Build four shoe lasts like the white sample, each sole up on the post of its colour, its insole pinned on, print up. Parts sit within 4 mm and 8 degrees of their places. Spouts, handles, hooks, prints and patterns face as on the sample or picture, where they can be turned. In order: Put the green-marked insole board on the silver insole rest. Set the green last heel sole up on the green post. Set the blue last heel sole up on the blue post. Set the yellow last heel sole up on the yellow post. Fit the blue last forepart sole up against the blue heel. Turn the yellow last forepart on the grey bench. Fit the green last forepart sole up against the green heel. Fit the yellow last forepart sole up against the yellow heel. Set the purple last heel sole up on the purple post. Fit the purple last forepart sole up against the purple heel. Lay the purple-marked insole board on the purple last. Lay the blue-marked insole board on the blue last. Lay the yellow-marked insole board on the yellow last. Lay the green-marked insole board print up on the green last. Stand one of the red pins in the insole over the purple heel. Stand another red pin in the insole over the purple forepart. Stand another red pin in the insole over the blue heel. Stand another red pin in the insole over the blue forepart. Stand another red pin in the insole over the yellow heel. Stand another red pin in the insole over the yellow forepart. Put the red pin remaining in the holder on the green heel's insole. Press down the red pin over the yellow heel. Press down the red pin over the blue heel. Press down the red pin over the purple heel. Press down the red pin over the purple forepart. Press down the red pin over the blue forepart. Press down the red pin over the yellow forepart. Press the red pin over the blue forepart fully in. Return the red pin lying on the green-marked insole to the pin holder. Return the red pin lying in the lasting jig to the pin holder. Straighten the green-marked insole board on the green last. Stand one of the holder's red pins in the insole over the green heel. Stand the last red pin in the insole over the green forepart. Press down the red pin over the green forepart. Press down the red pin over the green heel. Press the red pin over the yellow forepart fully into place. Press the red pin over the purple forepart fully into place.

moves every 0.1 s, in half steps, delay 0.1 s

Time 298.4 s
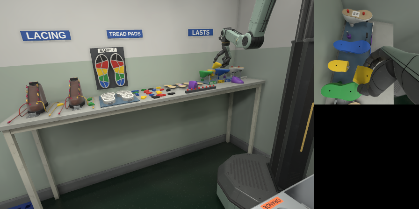C518 R638532612448582522585552508057t519516649i531592650m508593650r486551568e651492509

R490496531510482447500
R492498532509484448500
R492502528508490455500
R495508522507494465500
R496518516504496479500
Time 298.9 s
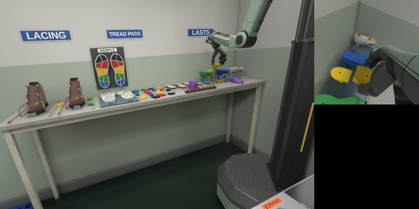C518 R638532620488596524597507523057t519516649i531592650m508593650r486551568e643490514

R495520513502498492500t505540491r500501499
R496512507
hold
R501500498
hold
